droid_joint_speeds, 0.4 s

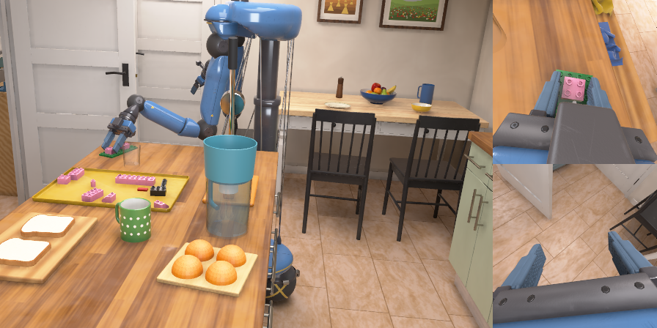R joints 55 -9 143 0 -87 152, 311 -540 101, 43 -60 -67, -54 -77 34, 94. L joints 24 2 117 -33 -83 40, 454 514 31, 25 70 -66, 94 -33 1, 43. Torso joints 664. Base. Camera -237 2289 599, 8 -95 -32, -99 -10 5

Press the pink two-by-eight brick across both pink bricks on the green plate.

[0.00, 0.00, 0.00, 0.00, 0.00, 0.00, 0.00, 0.02, 0.01, 0.07, 0.03, -0.05, -0.08, 0.51, 0.001, 0.000, 0.000, 0.000]
